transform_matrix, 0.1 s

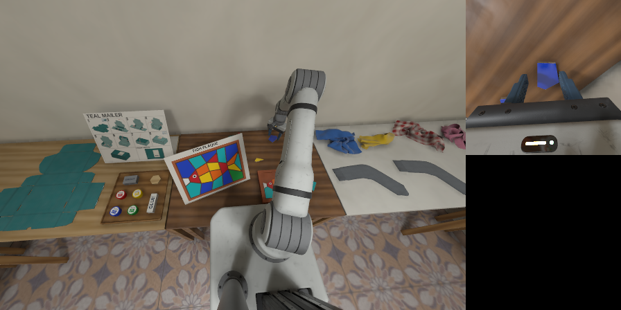R 647 -175 50, -1 0 -100, 68 73 -1, 54. Base. Camera -4 145 820, 56 -4 -83, -8 -100 0
matrix: -0.729 0.684 -0.009 0.647 0.684 0.729 0.001 -0.175 0.007 -0.006 -1.000 0.050; gripper: 0.054
base: 0.000 0.000 0.000

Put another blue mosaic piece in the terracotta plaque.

matrix: -0.735 0.678 -0.001 0.655 0.678 0.735 -0.001 -0.174 0.000 -0.001 -1.000 0.047
